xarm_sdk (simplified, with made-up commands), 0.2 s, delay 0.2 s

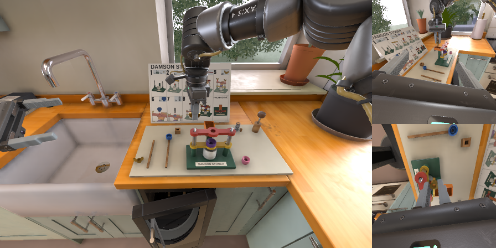R 562 -37 222, 0 1 -100, 99 13 0, 18. L 426 342 306, 40 -91 -7, -89 -37 -28, 110. Base. Camera 136 0 509, 79 -1 -62, -1 -100 0
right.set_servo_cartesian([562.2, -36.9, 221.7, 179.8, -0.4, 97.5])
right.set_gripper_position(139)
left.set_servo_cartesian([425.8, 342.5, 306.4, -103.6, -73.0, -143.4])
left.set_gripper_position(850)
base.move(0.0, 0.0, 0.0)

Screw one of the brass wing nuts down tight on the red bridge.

right.set_servo_cartesian([557.9, -136.1, 239.3, 180.4, -0.1, 130.5])
right.set_gripper_position(99)
left.set_servo_cartesian([426.2, 341.9, 306.4, -103.8, -73.0, -143.2])
base.move(0.1, 0.0, 0.0)
